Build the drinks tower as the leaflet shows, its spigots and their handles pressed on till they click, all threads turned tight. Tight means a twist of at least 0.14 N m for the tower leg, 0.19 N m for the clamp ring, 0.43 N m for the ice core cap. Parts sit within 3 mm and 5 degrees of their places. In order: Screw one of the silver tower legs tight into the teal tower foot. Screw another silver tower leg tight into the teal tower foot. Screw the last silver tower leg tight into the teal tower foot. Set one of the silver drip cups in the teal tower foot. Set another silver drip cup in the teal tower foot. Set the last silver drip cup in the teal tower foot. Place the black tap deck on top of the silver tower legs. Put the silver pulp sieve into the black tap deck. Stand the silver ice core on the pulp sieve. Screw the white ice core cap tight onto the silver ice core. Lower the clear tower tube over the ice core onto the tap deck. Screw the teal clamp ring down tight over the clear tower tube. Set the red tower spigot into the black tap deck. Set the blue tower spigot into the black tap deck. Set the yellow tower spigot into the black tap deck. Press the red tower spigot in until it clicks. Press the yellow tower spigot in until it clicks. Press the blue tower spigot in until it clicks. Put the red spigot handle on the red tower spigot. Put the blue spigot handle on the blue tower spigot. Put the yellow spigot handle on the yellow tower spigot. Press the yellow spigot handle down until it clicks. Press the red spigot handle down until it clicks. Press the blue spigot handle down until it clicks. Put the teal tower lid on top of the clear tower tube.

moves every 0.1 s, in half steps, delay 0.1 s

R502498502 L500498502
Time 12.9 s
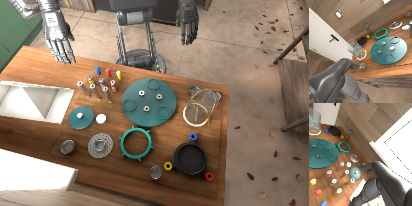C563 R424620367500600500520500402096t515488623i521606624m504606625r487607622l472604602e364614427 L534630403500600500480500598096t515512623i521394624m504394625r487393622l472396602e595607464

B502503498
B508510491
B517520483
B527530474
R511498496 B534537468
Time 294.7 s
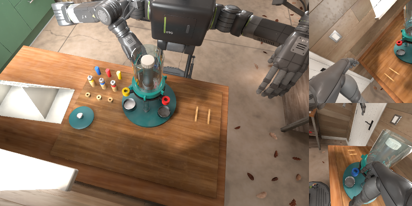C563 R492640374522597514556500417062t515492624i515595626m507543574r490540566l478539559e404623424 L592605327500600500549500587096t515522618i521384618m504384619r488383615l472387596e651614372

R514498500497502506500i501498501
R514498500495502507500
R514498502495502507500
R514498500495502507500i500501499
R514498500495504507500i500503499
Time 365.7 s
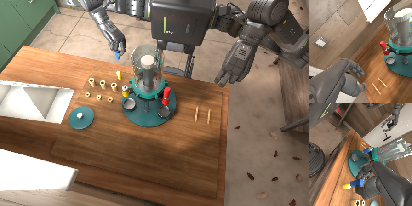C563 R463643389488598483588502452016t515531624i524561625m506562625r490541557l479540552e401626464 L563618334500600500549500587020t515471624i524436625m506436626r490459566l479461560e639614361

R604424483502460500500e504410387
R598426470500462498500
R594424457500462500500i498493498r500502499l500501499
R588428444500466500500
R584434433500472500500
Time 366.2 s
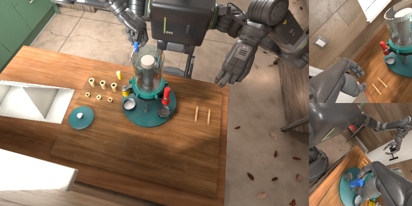C563 R488625383494598481598503482016t515531624i524561625m507562625r490543556l478542551e404605436 L563618334500600500549500587020t515471624i524436625m506436626r490459566l479461560e639614361

R576452429498482498500e554446404
R565480436e548460427
R546512455498498500500
R524534476
R509536493
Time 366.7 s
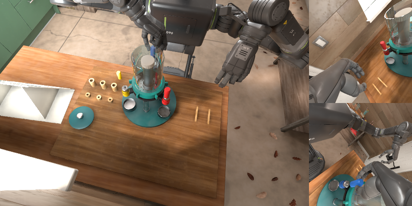C563 R504620368496598480600503493016t515531624i524561625m507562625r490543556l478542550e417593414 L563618333500600500549500587020t515471624i524436625m506436626r490459566l479461560e639614361

R502522500
hold
hold
hold
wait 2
R497498504
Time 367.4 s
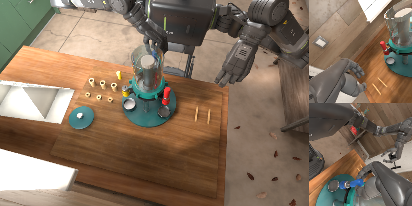C563 R505624368496598480600502493016t515530624i524561625m507562625r490543556l478542550e417595412 L563618334500600500549500587020t515471624i524436625m506436626r490459566l479461560e639614361

hold
hold
hold
R500500502
R497502504503500496500
R495506503505500495500
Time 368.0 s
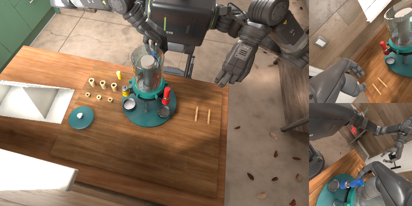C563 R504624368496598480600502493016t515531624i524561625m507562625r490543556l478542550e416595413 L563618334500600500549500587020t515471624i524436625m506436626r490459566l479461560e639614361

R495510503
R498510502
R502510502
R502510502
R500512502
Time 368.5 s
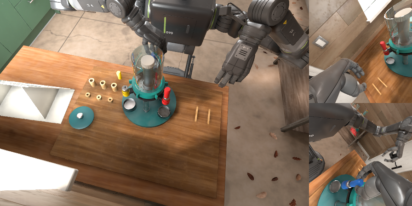C563 R504627368498598482600500493016t515531624i524561625m507562625r490543556l478542550e415597413 L563618334500600500549500587020t515471624i524436625m506436626r490459566l479461560e639614361

R500510502
R500506502t502512497
hold
hold
Rt501509498i499495499m499495498
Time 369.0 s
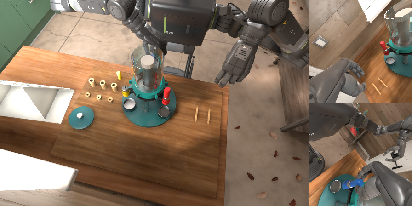C563 R504628368498598482600500493016t515530624i524561625m507562625r490543556l478542550e415598413 L563618334500600500549500587020t515471624i524436625m506436626r490459566l479461560e639614361

Rt500503499i500498499m500499499
Rt500499500i500501500m500501500
Rt500499500i500502500m501502500
Rt500499500i500502500m500502500
Rt500498500i500503500m500503500
Rt500494500i500507500m500506500r500499501l500499501
